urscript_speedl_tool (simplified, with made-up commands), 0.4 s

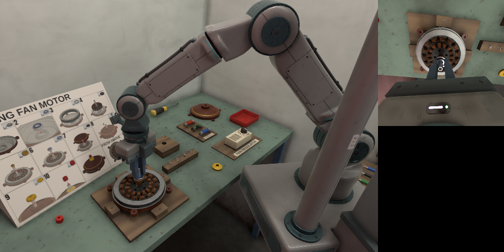R -124 484 544, 0 100 -1, 56 1 83, 16. Camera 590, 3 51 86, 100 -5 0

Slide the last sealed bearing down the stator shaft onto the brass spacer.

speedl(in_tool([0.000, 0.002, 0.026, 0.00, 0.00, 0.00]), a=5)
rq_move(219)
